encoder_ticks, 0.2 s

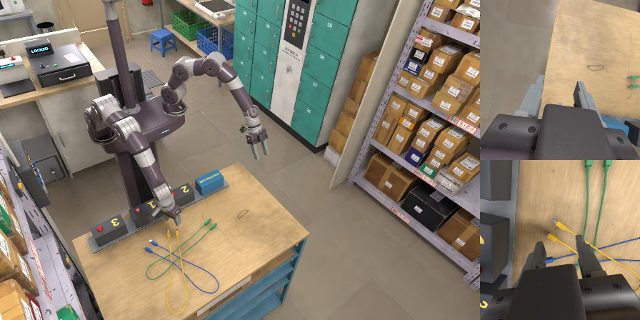R joints -6 46 37 60 13 38 -116, 522 -112 127, -2 14 -99, 93 36 3, 50. L joints 31 27 30 87 56 19 -83, 527 394 258, 49 -2 -87, -3 -100 1, 50. Torso joints 875. Base. Camera 1340 -459 1358, -54 47 -70, 62 78 5
1985,2569,2471,2731,2196,2480,727,50,2397,2350,2384,3041,2685,2266,1101,50,875,0,0,2048

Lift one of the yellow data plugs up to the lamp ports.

1971,2620,2462,2686,2150,2471,593,50,2397,2351,2384,3041,2685,2266,1102,50,875,0,0,2048
